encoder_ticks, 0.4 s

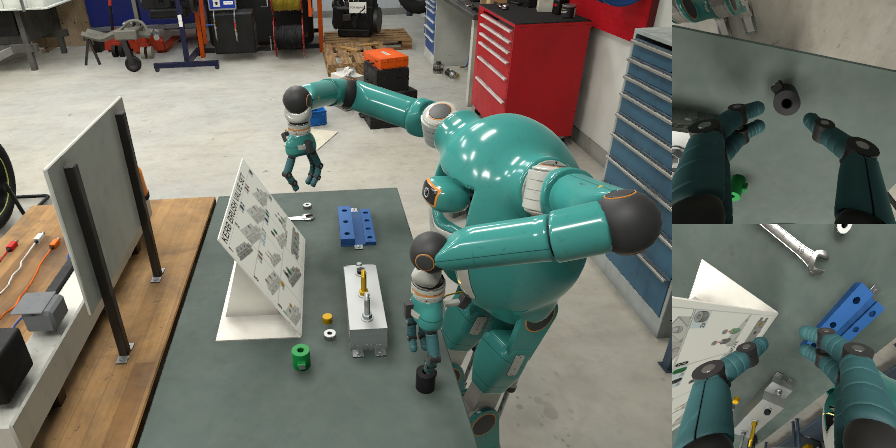R joints 81 80 -52 110 -78 100 28, 419 -297 178, 0 1 -100, -93 -37 0, 34, tips 0 -26 145, 12 25 147, -12 25 147. L joints 114 95 -113 122 -79 68 124, 365 345 83, 0 -2 -100, 16 99 -2, 43, tips 0 31 146, 12 -29 147, -12 -29 147. Torso joints 478. Base. Camera 755 1065 830, -26 -83 -49, -95 32 -4
2968,2959,1460,3297,1155,3189,2371,34,0,-26,145,12,25,147,-12,25,147,3345,3128,760,3441,1150,2825,3464,43,0,31,146,12,-29,147,-12,-29,147,478,0,0,2048

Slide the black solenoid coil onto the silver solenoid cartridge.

2968,2958,1460,3297,1155,3190,2371,33,0,-26,146,12,25,147,-12,24,147,3332,3137,758,3449,1129,2819,3612,43,0,31,146,12,-30,147,-12,-30,147,478,0,0,2048
